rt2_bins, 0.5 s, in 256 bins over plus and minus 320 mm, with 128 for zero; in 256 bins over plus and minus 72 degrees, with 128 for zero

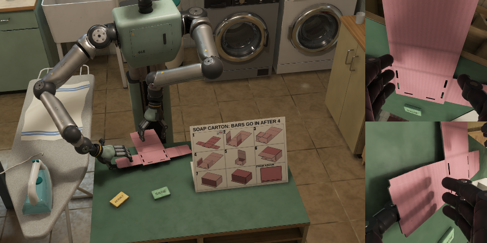R 459 -244 43, -5 71 -70, -5 70 71, 45, tips 0 -32 145, 23 30 147, 0 30 147, -23 31 147. L 357 -84 68, 34 -22 -91, -3 97 -25, 89, tips 0 54 145, 23 -53 147, 0 -53 147, -23 -53 147. Base. Camera 1971 -324 1561, -73 18 -66, 27 96 -4

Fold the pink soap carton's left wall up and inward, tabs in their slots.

0 128 126 125 125 128 128 200 128 131 128 128 125 128 128 125 128 128 125 128 159 153 120 152 112 131 72 128 128 128 128 128 128 128 128 128 128 128 128 128 128 128
